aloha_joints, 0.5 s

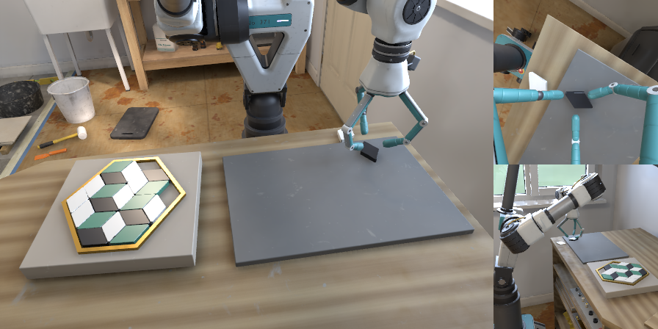R joints 135 0 -99 112 117 -72 102, 433 181 14, 0 0 -100, 100 6 0, 49, tips 0 -31 168, 26 15 168, -27 15 168. Torso joints 172. Base. Camera 994 -83 458, -77 1 -63, 5 100 -5
[2.361, 0.007, -1.722, 1.957, 2.042, -1.261, 1.772, 0.28, 0.000, -0.031, 0.168, 0.026, 0.015, 0.168, -0.027, 0.015, 0.168, 0.172, 0.000, 0.000, 0.000]

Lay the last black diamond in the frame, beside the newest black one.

[2.343, 0.007, -1.745, 1.979, 2.003, -1.231, 1.783, 0.28, 0.000, -0.030, 0.168, 0.027, 0.015, 0.169, -0.027, 0.015, 0.168, 0.172, 0.000, 0.000, 0.000]
